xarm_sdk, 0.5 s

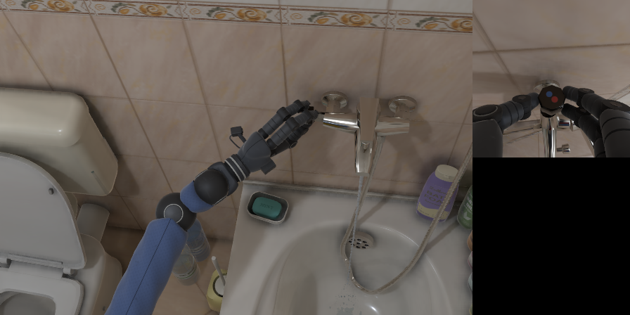R 942 -552 967, 70 -71 9, -15 -2 99, 33, tips 0 -29 176, 15 26 177, -15 27 178. Camera 198 -655 2115, 47 18 -86, 17 -98 -12
arm.set_servo_cartesian([941.8, -552.3, 966.6, 84.6, -7.0, 45.0])
arm.set_gripper_position(181)
arm.move_thumb(0.0, -28.7, 176.3)
arm.move_index(15.2, 26.1, 177.4)
arm.move_middle(-15.2, 26.5, 177.7)

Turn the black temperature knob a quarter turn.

arm.set_servo_cartesian([941.8, -554.4, 965.7, 68.5, -20.9, 48.6])
arm.set_gripper_position(98)
arm.move_thumb(0.0, -9.1, 169.6)
arm.move_index(15.2, 12.4, 172.9)
arm.move_middle(-15.2, 12.1, 173.5)
